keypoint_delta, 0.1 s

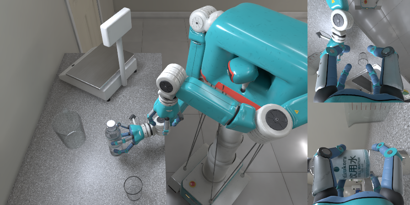R -164 844 515, -94 4 -33, 26 71 -66, 73, tips 0 -45 123, 46 0 123, 0 41 122, -40 0 122. L 37 684 488, -6 100 -1, 100 6 1, 56, tips 0 35 123, 34 0 123, 0 -34 123, -35 0 123. Camera 1861, 0 76 65, 100 0 0

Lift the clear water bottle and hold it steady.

R547497500507507474504487497t500522495i468499492m500470491r530499491 L501500500503500500494499500t500500500i501500501m500499501r501500501
